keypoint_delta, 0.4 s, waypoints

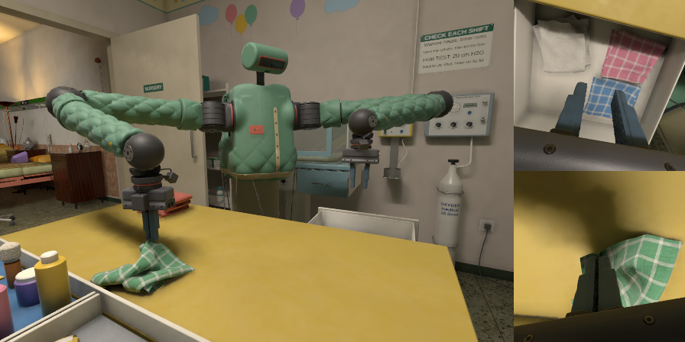R -263 253 608, 0 100 -1, 98 0 -17, 2. L 340 190 858, -4 100 -7, -87 0 50, 29. Base. Camera 1143, 0 16 99, 100 2 0

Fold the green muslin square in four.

R523429501504500501495500502 L500500499 B500500500
